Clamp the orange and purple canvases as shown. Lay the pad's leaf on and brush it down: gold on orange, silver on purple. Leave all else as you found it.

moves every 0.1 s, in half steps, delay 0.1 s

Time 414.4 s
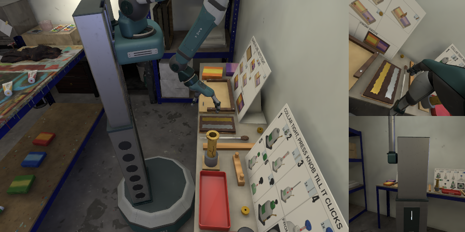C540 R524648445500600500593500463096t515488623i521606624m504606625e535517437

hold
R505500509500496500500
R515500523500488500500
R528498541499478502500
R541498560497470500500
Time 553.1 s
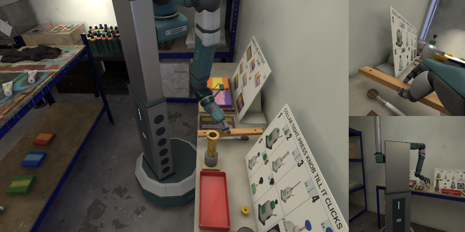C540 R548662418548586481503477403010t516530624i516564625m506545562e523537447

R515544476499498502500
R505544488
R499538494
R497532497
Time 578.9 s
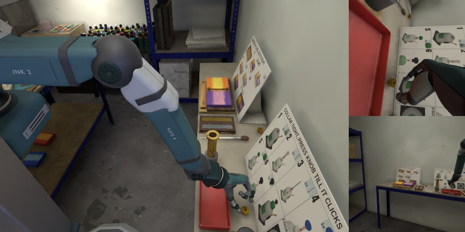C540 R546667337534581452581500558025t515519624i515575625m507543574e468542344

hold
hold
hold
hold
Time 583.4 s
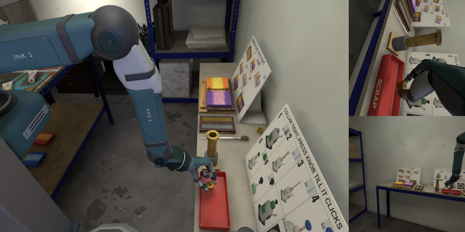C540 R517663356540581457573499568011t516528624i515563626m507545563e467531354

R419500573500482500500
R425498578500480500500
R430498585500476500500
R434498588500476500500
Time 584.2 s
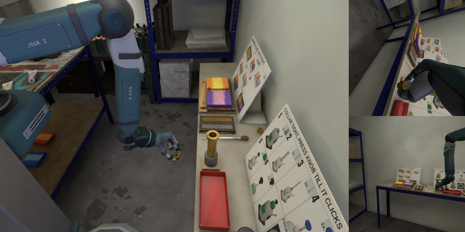C540 R489662390552581472548499588011t516528624i515563626m507545563e461530380

R443498596502472501500
R443498596502472501500
R442496595500472500500
R443496596500472500500
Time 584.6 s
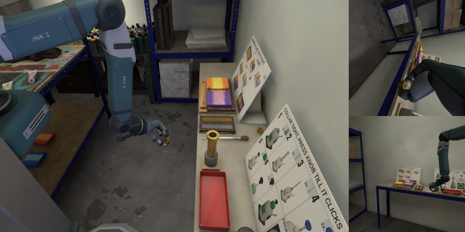C540 R478662410557581483529499596011t516528624i515563626m507545563e453530395

R445496592502474501500
R450496586502476501500
R459498568500482500500
R470498548500486500500
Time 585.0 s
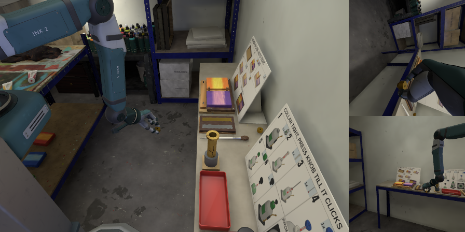C540 R468661428559581493512500599011t516528624i515563626m507545563e444528407

R481498526
hold
hold
R499500502
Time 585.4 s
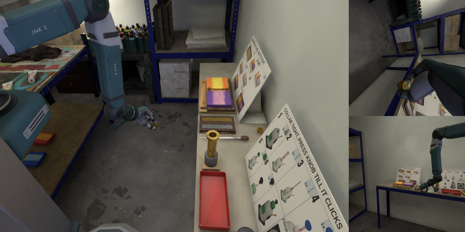C540 R465661432559581496507499600011t516528624i515563626m507545563e440528410

hold
hold
B502500498
B509500492
B520500484
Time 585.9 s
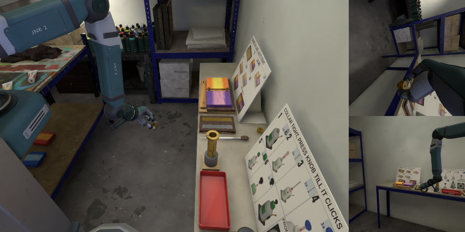C540 R465661433559581496508499600011t516528624i515563626m507545563e440528410

B531499475
B541499466
R502502501 B550498460
B558498455
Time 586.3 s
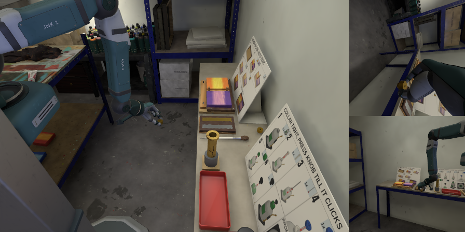C540 R473661440559581492515499599011t516528624i515563626m507545563e445528418

B564497451
R502500501 B568497448
B570496446
B571496445
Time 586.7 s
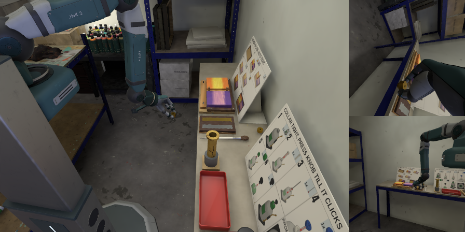C540 R489661453557581483529499596011t516528624i515563626m507545563e457528435

B571496446
B568497450
B563497453
B557497457
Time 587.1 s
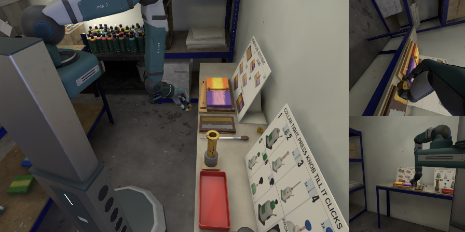C540 R508661464553581475544500590011t516528624i515563626m507545563e474528451

B549498462
B541499471
B531499478
B520499485
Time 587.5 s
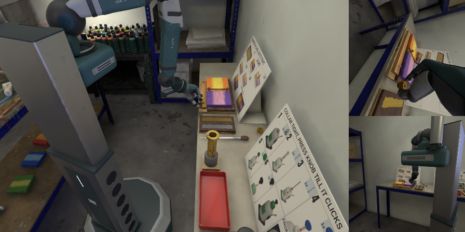C540 R522661470550581469553500585011t516528624i515563626m507545563e488528461

R497498500 B509499493
hold
hold
hold
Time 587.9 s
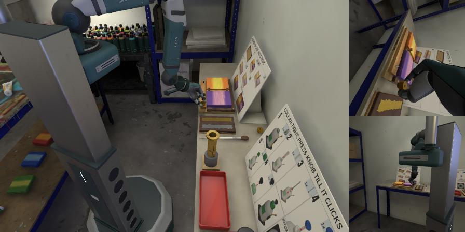C540 R524661471550581469554499584011t516528624i515563626m507545563e491528463

Rt500508498i502490497
hold
R498500499500500500500
hold
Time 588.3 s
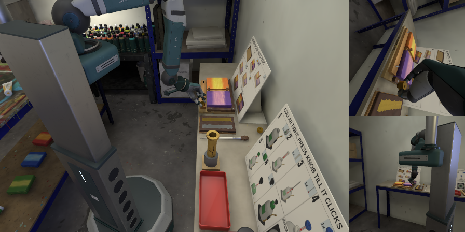C540 R524661471550581469554499584011t515528624i516563625m507545563e491528463

R500500500
hold
hold
R503502515500498500500 B500500500
R506504534502494501500
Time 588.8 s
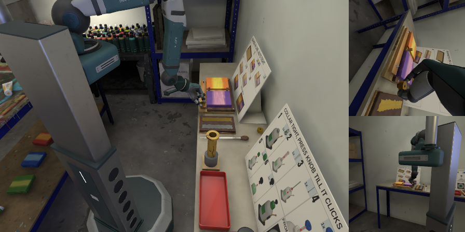C540 R524661471550581469554499584011t515528624i516563625m507545563e491528463

R511508556502490501500
R513510566502488501500
R511508559502490501500
R507504545503492500500
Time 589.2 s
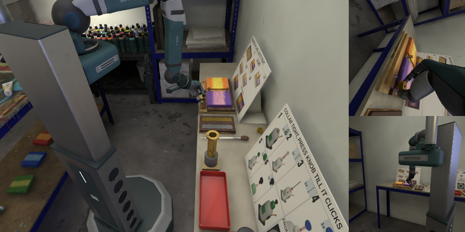C540 R527663482551581473548499588011t515528624i516563625m507545563e489530469

R504502527
hold
hold
hold
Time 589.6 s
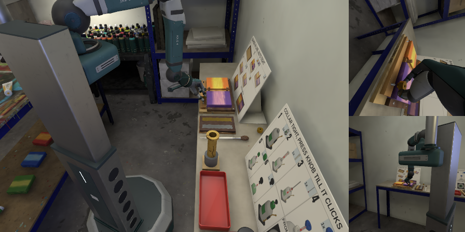C540 R528663486552581475546498589011t515528624i516563625m507545563e488530472

R496508502
R494514501504500498500
hold
R500504500501500498500
R500506500
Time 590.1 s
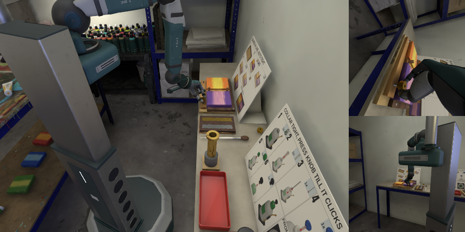C540 R527665486553581475547497588011t515528624i516563625m507545563e488533472

R500510500
R500510500
R500510500
hold
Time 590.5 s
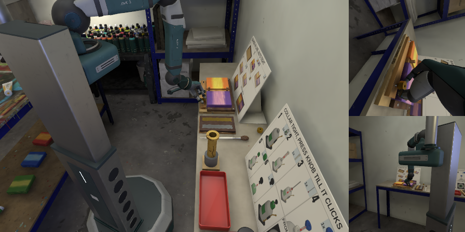C540 R527667486553581475546497589011t515528624i516563625m507545563e488535472

R499502502t502510498i501491497
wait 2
Rt502507498i501494498
Rt500502500i500498500
Rt500499500i500501500
Rt500497500i500503500
Rt500495500i500505500
